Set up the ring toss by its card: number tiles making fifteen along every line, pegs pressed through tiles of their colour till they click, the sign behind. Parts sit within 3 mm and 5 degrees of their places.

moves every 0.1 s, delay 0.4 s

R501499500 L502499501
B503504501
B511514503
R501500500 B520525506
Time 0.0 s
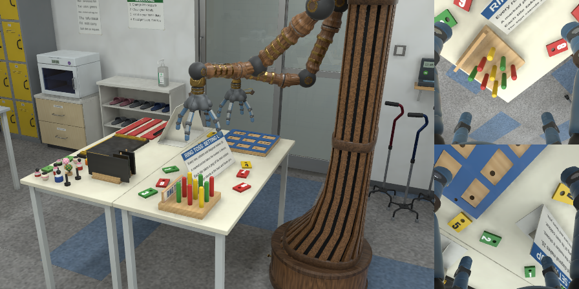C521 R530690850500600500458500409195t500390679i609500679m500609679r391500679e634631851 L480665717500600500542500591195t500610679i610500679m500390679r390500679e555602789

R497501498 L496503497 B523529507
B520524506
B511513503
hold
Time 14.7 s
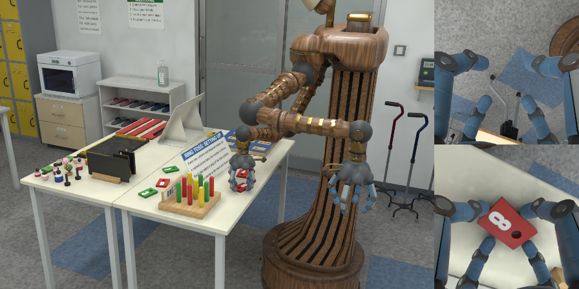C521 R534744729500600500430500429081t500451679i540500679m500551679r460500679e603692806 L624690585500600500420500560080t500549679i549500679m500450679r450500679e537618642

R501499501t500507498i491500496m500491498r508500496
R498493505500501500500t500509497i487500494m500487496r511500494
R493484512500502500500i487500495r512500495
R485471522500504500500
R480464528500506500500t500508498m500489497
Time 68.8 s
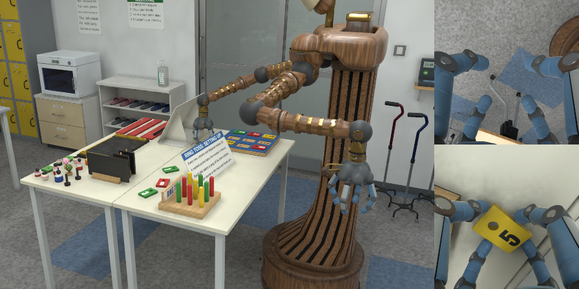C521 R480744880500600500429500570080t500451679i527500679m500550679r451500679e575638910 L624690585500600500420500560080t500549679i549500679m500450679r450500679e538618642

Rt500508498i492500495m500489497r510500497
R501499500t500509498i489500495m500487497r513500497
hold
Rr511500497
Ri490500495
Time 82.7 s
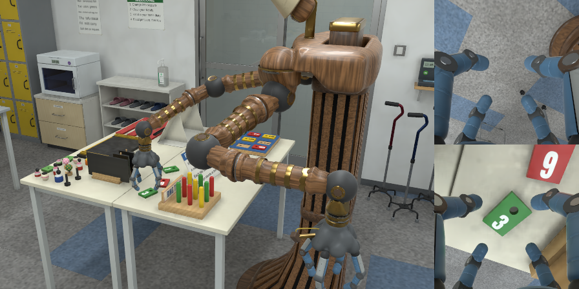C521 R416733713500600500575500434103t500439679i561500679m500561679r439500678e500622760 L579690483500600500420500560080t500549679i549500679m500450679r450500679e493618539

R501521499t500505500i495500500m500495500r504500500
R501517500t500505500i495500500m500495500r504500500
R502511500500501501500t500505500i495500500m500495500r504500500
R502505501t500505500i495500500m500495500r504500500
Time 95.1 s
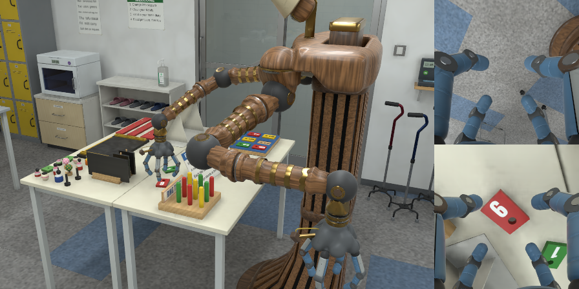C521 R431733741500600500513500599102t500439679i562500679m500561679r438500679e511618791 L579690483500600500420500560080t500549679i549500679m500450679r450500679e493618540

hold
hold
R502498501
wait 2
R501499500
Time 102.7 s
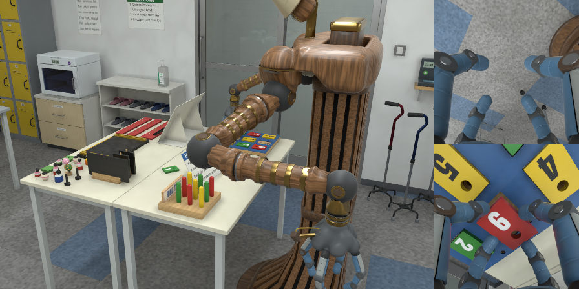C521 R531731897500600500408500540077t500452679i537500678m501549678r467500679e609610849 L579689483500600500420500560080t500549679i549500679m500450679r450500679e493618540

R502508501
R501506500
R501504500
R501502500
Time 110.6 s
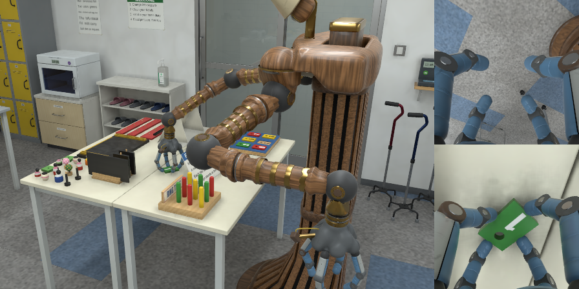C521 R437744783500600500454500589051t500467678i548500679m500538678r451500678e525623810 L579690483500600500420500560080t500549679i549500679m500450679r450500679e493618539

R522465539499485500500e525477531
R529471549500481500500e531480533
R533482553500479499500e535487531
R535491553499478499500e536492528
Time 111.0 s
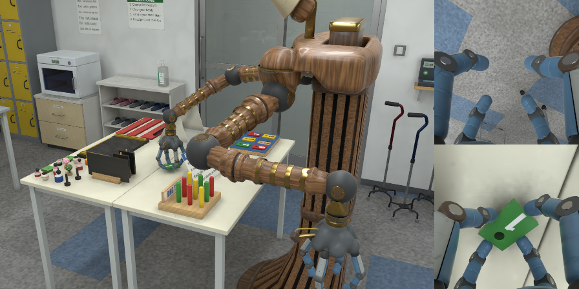C521 R441737789500600500447500585051t500467678i548500679m500537678r452500678e529616816 L579690483500600500420500560080t500549679i549500679m500450679r450500679e493618539

R537498550499478499500e536495525
R538499548500479500500e536497523
R539499546500479500500e537497521
R542499545500478499500e538497519
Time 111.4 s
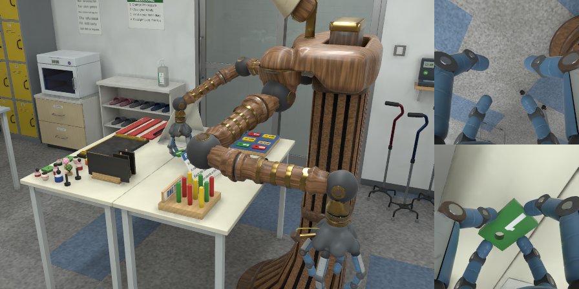C521 R454728811500600500423500564051t500467678i548500679m500537678r451500678e545609830 L579690483500600500420500560080t500549679i549500679m500450679r450500679e493618539

R543500542500478499500e538497517
R544500540500479500500e537494515
R545500538500479500500e539495514
R547500536500478500500e539494512
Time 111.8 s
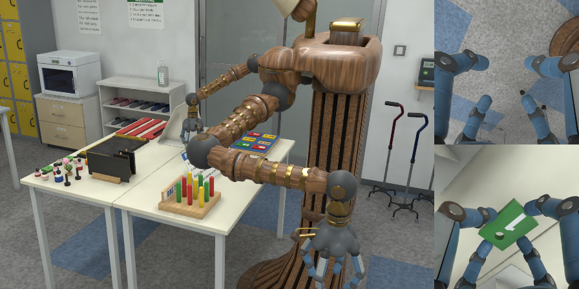C521 R469728829500600500408500539051t500467678i548500679m500537678r451500678e558607838 L579689483500600500420500560080t500549679i549500679m500450679r450500679e493618539

R549500533500478499500
R549497532500478499500
R551501529500479500500e543496507
R552500527500479500500e544492505
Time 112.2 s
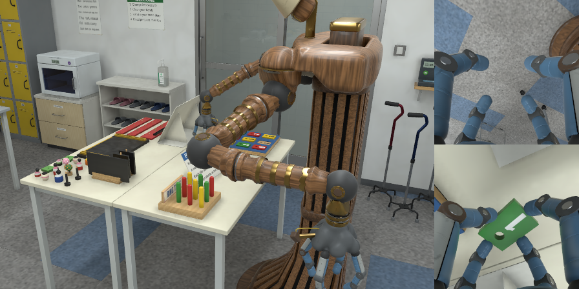C521 R492729848500600500400500502051t500467678i548500679m500537678r452500678e581604847 L579690483500600500420500560080t500549679i549500679m500450679r450500679e493619540

R554499524500478499500e543493503
R555499522500478499500e543492501
R556500520500479500500e545493499
R558500518500479500500e546493497
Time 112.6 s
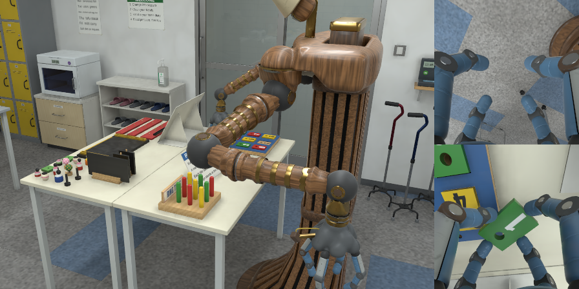C521 R514728861500600500405500469051t500467678i548500679m500537678r452500678e601601850 L579690483500600500420500560080t500549679i549500679m500450679r450500679e493618540

R560500516500478499500e546493495
R561499515500478499500e546492492
R561500512499479500500e545490490
R559502509499480500500i489498497r511499497e544492488
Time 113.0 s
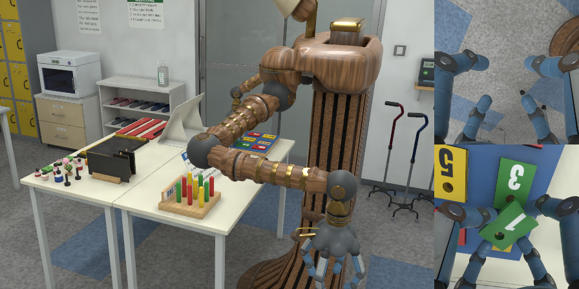C521 R538728870500600500421500439051t500467678i548500679m500537678r452500678e622598849 L579690483500600500420500560080t500549679i549500679m500450679r450500679e493618540

R555502507500481500500e538493488
R543504504500486499500
R529504502500491499500
R514504501500495500500
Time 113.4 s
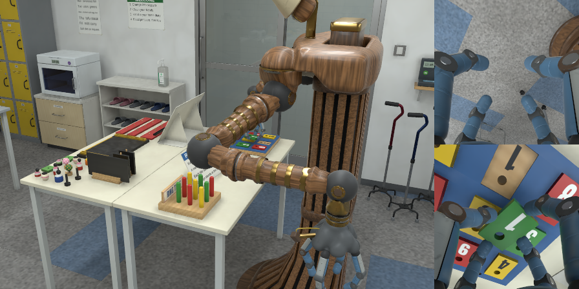C521 R565729875500600500445500417051t500467678i548500679m500537678r452500678e642595845 L579689483500600500420500560080t500549679i549500679m500450679r450500679e492619540

R505502500
hold
hold
hold
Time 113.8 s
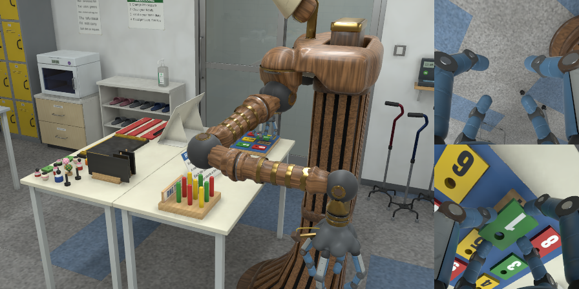C521 R579730876500600500459500409051t500467678i548500679m500537678r452500678e651594841 L579689483500600500420500560080t500549679i549500679m500450679r450500679e492619540

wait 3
R500500499
hold
hold
R501499500
R501500500
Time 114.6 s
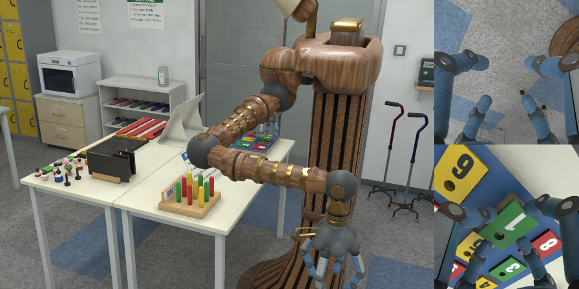C521 R579731876500600500459500409051t500467678i548500679m500537678r452500678e651594841 L579689483500600500420500560080t500549679i549500679m500450679r450500679e492619540

R502504500
R502508501
R502510501i489500497
R501509500
R501506500
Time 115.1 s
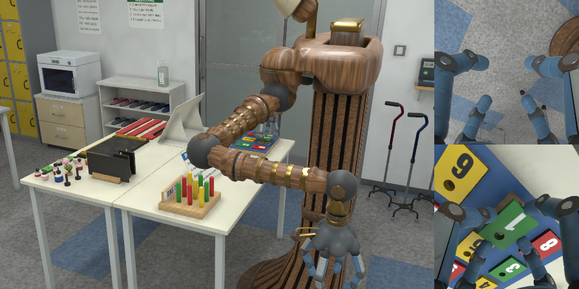C521 R579732876500600500459500409051t500467678i548500679m500537678r452500678e651595842 L579689483500600500420500560080t500549679i549500679m500450679r450500679e492619540

R501504500
hold
hold
hold
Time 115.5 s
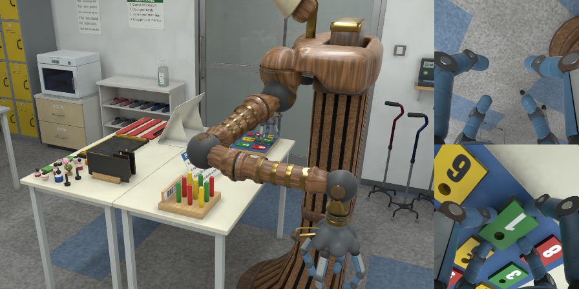C521 R579736877500600500459500409051t500467678i548500679m500537678r452500678e650598842 L579689483500600500420500560080t500549679i549500679m500450679r450500679e492619540

R501501499t500504499i494500499m500494498r506500499
R501502499500499500500t500499500i499500500m500499500r501500500
R501502499i501500500m500501500r499500500
Rt500499500i502500500m500502500r498500500
R501499500t500498500i502500500m500502500r498500500
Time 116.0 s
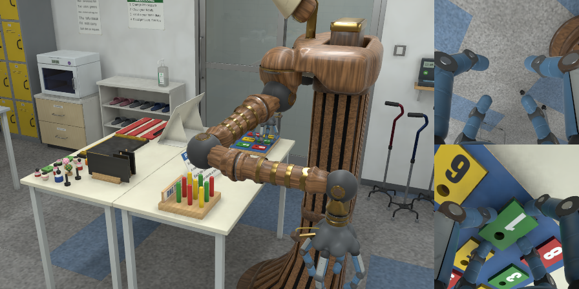C521 R579736877500600500459500409051t500467678i548500679m500537678r452500678e650599842 L579689483500600500420500560080t500549679i549500679m500450679r450500679e492619540

R501497500t500497500i503500500m500503500r497500500
R501491500t500487500i508500500m500510500r491500500e500492500
R500484500t500482500i513500500m500515500r487500500e500486500 Le500498500
R500477500t500485500i509500500r490500500e504483498
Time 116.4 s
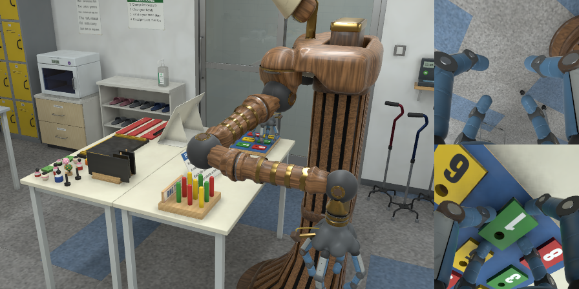C521 R579737876500600500460500408055t500465679i550500679m500539679r450500679e650599842 L579689483500600500420500560080t500549679i549500679m500450679r450500679e492619540

R501475499i504500500r496500500e505482497
R501483500i499500500m500503500r501500500
Ri497500500r503500500
Ri496500500r504500500
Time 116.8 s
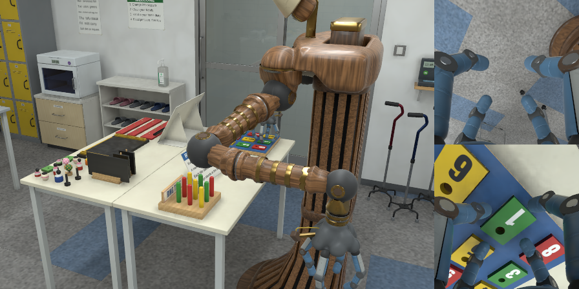C521 R579733877500600500460500408077t500452679i558500679m500548679r442500679e650596842 L579689483500600500420500560080t500549679i549500679m500450679r450500679e492618540

Ri495500500r505500500
R501500499
Rr503500500
R499495496t500506500i495500500m500494500r504500500
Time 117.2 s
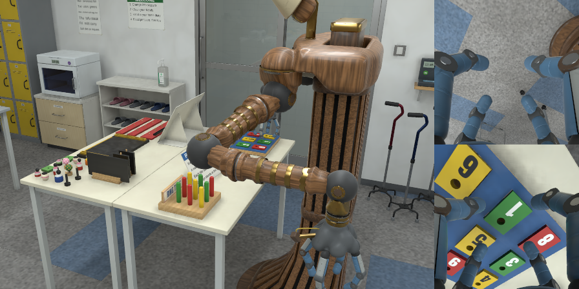C521 R579726877500600500460500408091t500444679i560500679m500555679r439500679e652591841 L579690483500600500420500560080t500549679i549500679m500450679r450500679e492618540

R496488491500501500500t500511500i490500500m500489500r509500500
R490478481500502500500t500512500i488500500m500488500r512500500
R483466467500503500500t500512500i487500500m500488500r512500500e497471498
R477461455500504500500t500512500i487500500m500488500r512500500e493466498
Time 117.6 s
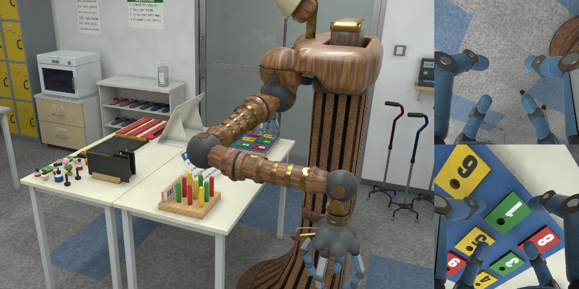C521 R579726876500600500460500408091t500445679i556500679m500555679r444500679e652590841 L579689483500600500420500560080t500549679i549500679m500450679r450500679e492618540

R472463447500505500500t500505500i489500500m500495500r512500500e489469499
R470472443499506500500t500505500i494500500m500494500r505500500e483480502
R470484443499506500500i496500500r505500500e477489506
R470495443499505500500t500504499i495500498m500495498r504500498e473499509
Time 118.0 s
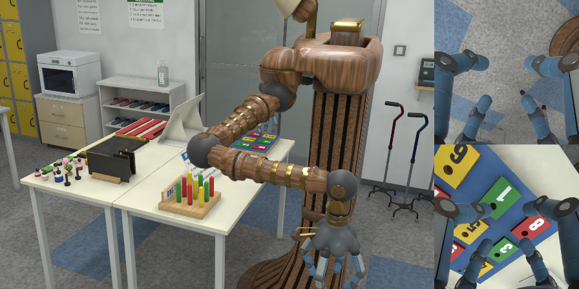C521 R573715866500600500456501410061t500460679i542500679m500541679r456500679e651579840 L579689484500600499420500560080t500549679i549500679m500450679r450500679e492618540

R470499443499505501500t500501500i499500500m500498500r502500500e470506510
R470500443499505501500r501500500e466511511
R470500443499505500500e461514512
R470500442499505500500e456517511
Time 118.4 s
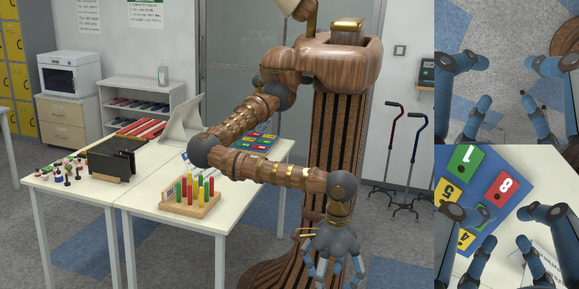C521 R560705841501600501449501414048t500467679i534500679m500534679r465500679e641573842 L579690483500600500420500560080t500549679i549500679m500450679r450500679e492618540

R471500442499505500500e451519509
R471499443499506500500e448521507
R471499444500506500500e443523504
R470500443500505501500e439524500
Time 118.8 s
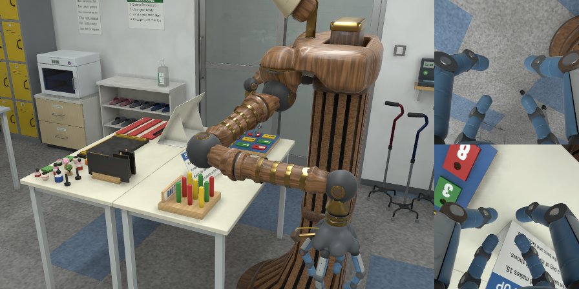C521 R546705816500600501442501419046t500467679i533500679m500533679r467500679e624579847 L579690483500600500420500560080t500549679i549500679m500450679r450500679e492618540

R470500443499505501500e438523496
R471500443499505500500
R471500443499505500500
R471500443499505501500e434523479
